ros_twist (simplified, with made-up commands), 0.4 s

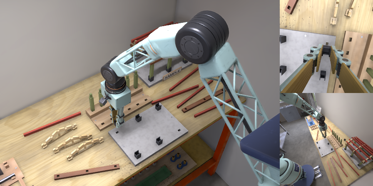R 750 218 94, -1 0 -100, 100 0 -1, 21. Base. Camera -61 730 1379, 52 -41 -75, -60 -80 3

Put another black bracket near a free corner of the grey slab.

twist: {linear: {x: 0.001, y: 0.000, z: -0.084}, angular: {x: -0.01, y: 0.00, z: 0.02}}
gripper: {position: 0.000}
cmd_vel: {linear: {x: 0.000, y: 0.000}, angular: {z: 0.000}}
